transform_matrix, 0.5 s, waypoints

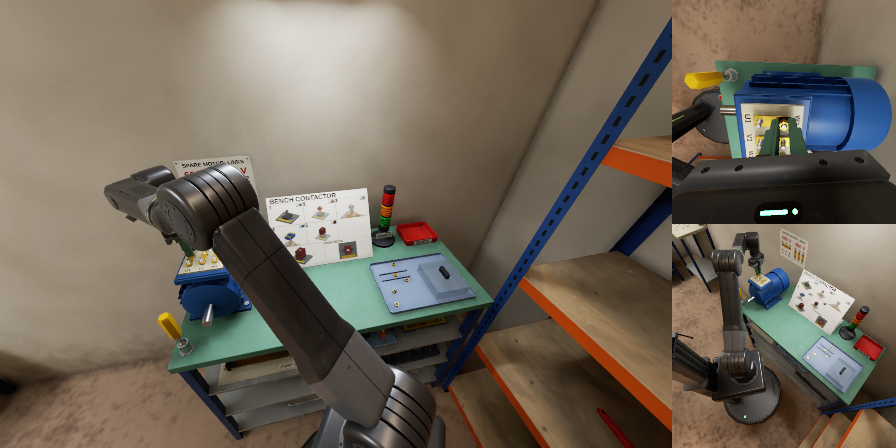R 242 650 248, 0 0 -100, 75 66 0, 12. Base. Camera -89 36 739, 75 31 -59, 38 -93 0
matrix: -0.664 0.747 0.003 0.242 0.747 0.664 -0.001 0.650 -0.003 0.002 -1.000 0.248; gripper: 0.012
base: 0.000 0.000 0.000

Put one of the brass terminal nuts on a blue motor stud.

matrix: 0.448 0.894 0.002 0.242 0.894 -0.448 -0.004 0.649 -0.002 0.003 -1.000 0.247; gripper: 0.000
